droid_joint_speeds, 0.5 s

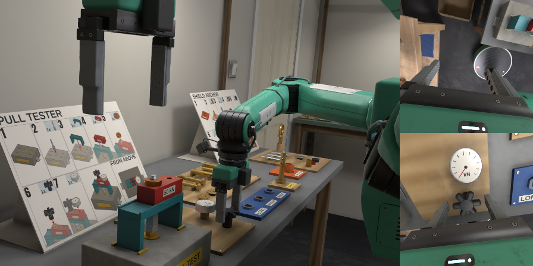R joints 93 26 -100 117 -91 81 -88, 455 -41 37, 0 0 -100, -2 -100 0, 75. L joints 17 120 7 112 126 -100 22, 376 475 349, 0 0 -100, 0 -100 0, 110. Torso joints 573. Camera 83 871 403, 45 -88 -18, -88 -46 6

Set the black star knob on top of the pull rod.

[0.00, 0.00, 0.00, 0.00, 0.00, 0.00, 0.00, 0.59, 0.00, 0.00, 0.00, 0.00, 0.00, 0.00, 0.00, 0.00, 0.000]
